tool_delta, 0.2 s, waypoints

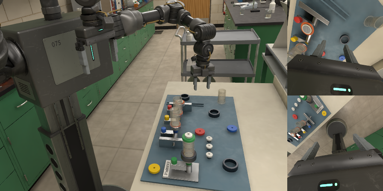R -155 242 701, 0 100 0, -62 0 -78, 110. L 257 562 1117, -1 100 0, 99 1 11, 58. Camera 738, -4 46 89, 100 9 0

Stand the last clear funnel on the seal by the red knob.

R500499500500500500500 L530551515499500500500
